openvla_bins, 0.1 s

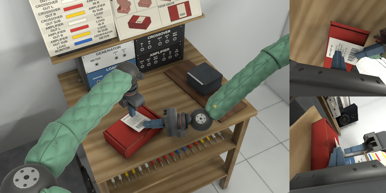R 8 110 1113, -98 10 18, -19 -77 -61, 0. L -50 66 1132, 6 69 72, 71 48 -52, 0. Base. Camera 968, -6 -69 -73

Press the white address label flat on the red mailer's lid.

128 128 128 128 128 128 0 130 133 131 128 128 128 0 128 128 128
